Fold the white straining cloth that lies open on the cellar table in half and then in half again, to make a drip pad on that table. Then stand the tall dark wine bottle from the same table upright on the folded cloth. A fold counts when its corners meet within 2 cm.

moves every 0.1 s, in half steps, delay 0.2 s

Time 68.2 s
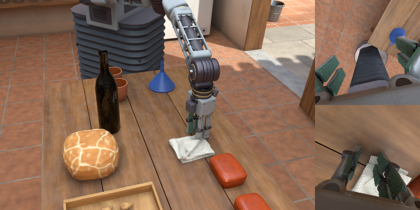C534 R536671463500600499546500411038e505582555 L550580580500600500450500414112e560541678

R504498493
R504498491500500500511
R504498491
R504500493500500500512
R504500493
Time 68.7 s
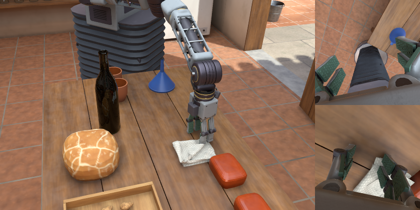C534 R537672461501600499547499412060e503584552 L550580580500600500450500414112e560541678

R504500493500500500512
R504500493
R502502493499500498511
R503502495
R505500495
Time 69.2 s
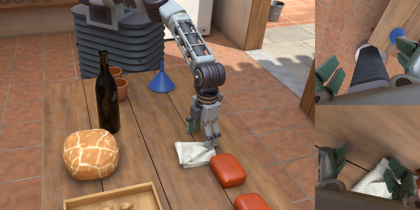C534 R539673457500600500547500412087e501587548 L550580580500600500450500414112e560541678

R501500498498500501500
hold
hold
R499496504
R497496505500500500491
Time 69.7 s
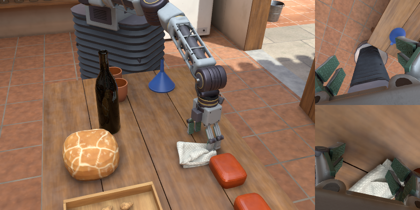C534 R539674456500600499547499412096e499589546 L550580580500600500450500414112e560541678

R489496513
R481494524502500499477e513480517 Le500506494
R472494536
R466496544502500501481
R462496545
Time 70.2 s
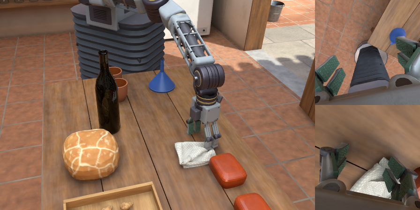C534 R539673457501600498547498412085e501586549 L550580580500600500450501414112e560541678

R460496546502500501479
R460498546
R462496545504500501490e512480528
R474478534e505476517
R484460519e501478510
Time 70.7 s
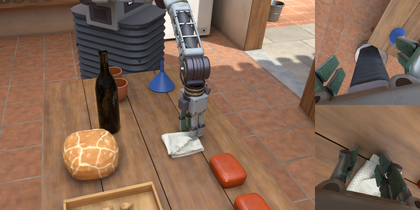C534 R530672466501600498547497412046e508577561 L550580580500600500450500414112e560541678

R494444508e498476507
R497446505501502502500e497480505
R499462504
hold
hold
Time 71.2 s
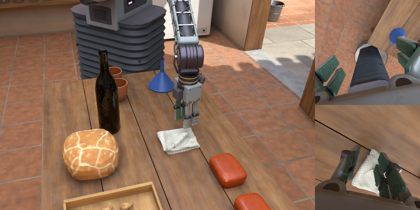C534 R525663471501600499547499412042e509569566 L550580580500600500450501414112e560541678

hold
hold
R500498500499506498492
R501502498498512499477
R502506493496520499500
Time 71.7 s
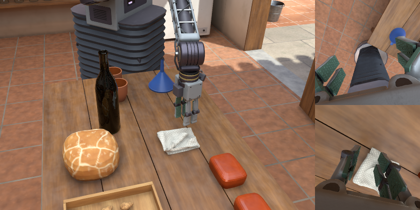C534 R525661472500600499546499411042e509568566 L550580579500600500450501414112e560541678

R502508491496526499475
R501510489496530499500
R501516489495528497490
R502526493495520497500
R499534498498512499500
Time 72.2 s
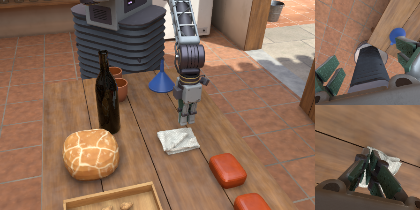C534 R526664469501600497529497404004e509572566 L550580580500600500450500414112e560541678

R500532500
R500524500e496518485
R499514502e497512488
Re498508492
hold
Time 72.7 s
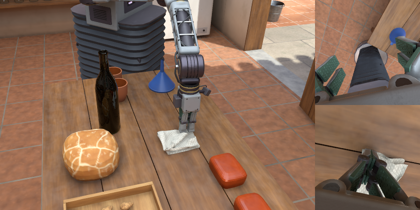C534 R527672468501600495519495402000e509577564 L550580580500600500450500414112e560541678

hold
R500504500500500500510
R501502496500500500518
R500502494
R498504494502500499513
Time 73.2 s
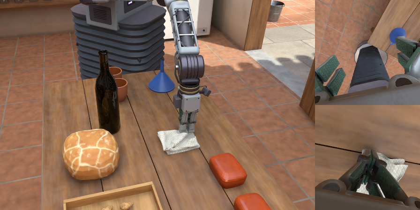C534 R527672467501600494519494402001e509576563 L550580580500600500450500414112e560541678

R500504494500500500500
R500504494500500500512
R500504492
R500504492500500500511
R500504492
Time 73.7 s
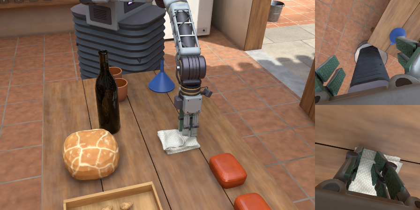C534 R527671465501600495519495402029e508578561 L550580580500600500450500414112e560541678

R500504494500500500510
R500504492
R500504492498500501510
R500504492
R500504492498500499510
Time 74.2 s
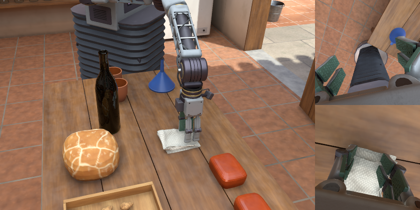C534 R528671462501600496519496402056e506579558 L550580580500600500450500414112e560541678

R500504492
R500504492498500501510
R499506490498500501500
R499506490498500501510
R500506492
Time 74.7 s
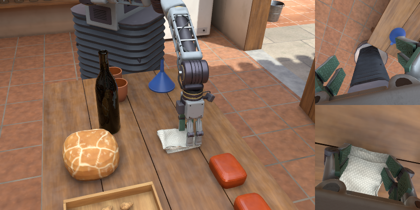C534 R528672459501600495519495402077e505581555 L550580580500600500450500414112e560541678

R500504494
R499504496
hold
hold
R498484501498500499500
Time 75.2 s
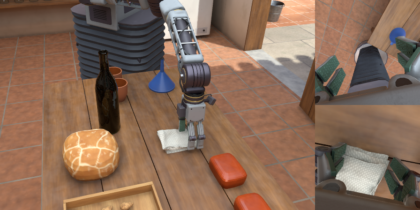C534 R529673457500600495519495402093e504583553 L550580580500600500450500414112e560541678

R496460501e501480502
R491430505e503460510
R482410509500500500497e500450515
R464402514
R450402515
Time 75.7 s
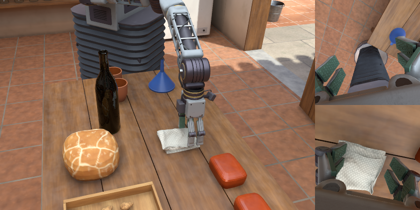C534 R528667456501600495519495402092e504578554 L550580579500600501450501414112e560541678

R444404517
R444404517502500501496e492446517
R443404517
R443406517
R443406517502500501500
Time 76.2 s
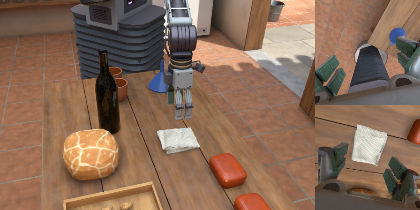C534 R517642459501600495519495402085e504563561 L550580580500600500450500414112e560541678

R443406517504500501496e483456507
R444406517e481454505
R442404515e479456506
R442404515e479460506
R443406517502500501495e478464504
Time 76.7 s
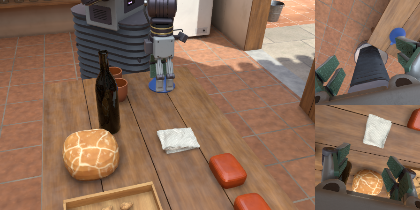C534 R502619463501600497519497402081e501549566 L550580580500600500450500414112e560541678

R439410518e478464504
R433418520502500501500e478466502
R421434523e478470502
R408454527502500501495e478474502
R402480528e481480499
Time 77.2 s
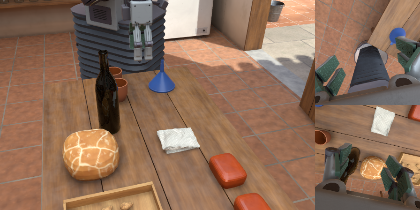C534 R487596467501600498519498402076e495538569 L550580580500600500450500414112e560541678

R407500525502500501500e484484496
R425514520
R448516516
R474510511
hold
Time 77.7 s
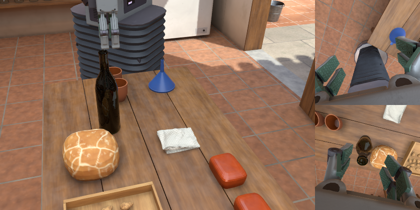C534 R464592472500600499519499402071e490532570 L550580580500600500450500414112e560541678

R499496502
hold
hold
hold
R499518502502500499494
R499542502502500499484
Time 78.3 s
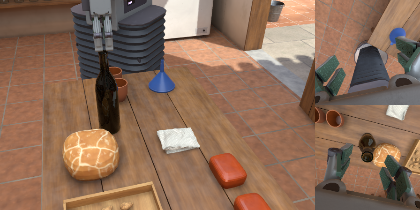C534 R460593473500600499519499402071e490532570 L550580580500600500450500414112e560541678

R499566502
R501572502498500501488e513522488
R499568504e510518489
R499550504
R499526504
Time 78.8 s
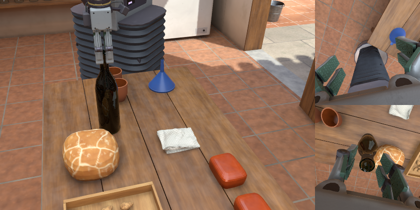C534 R460606472500600500519500402047e492535568 L550580579500600500450500414112e560541678

hold
hold
R499496502500500500484
hold
R499498502
